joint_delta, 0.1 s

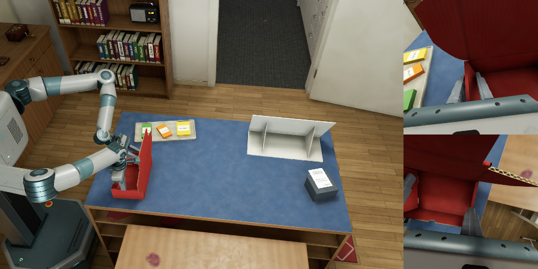R joints 103 16 -116 86 -73 70 -122, 642 -61 90, -3 -1 -100, 10 -100 1, 0. L joints 82 37 -111 118 -164 77 -75, 689 170 40, 80 3 -60, 4 -100 1, 31. Torso joints 725. Base. Camera 1117 -955 1429, -7 69 -72, 99 11 1

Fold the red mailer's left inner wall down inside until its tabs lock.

R490497495493498498496500 L499497500497499504501499 T499 B500500500
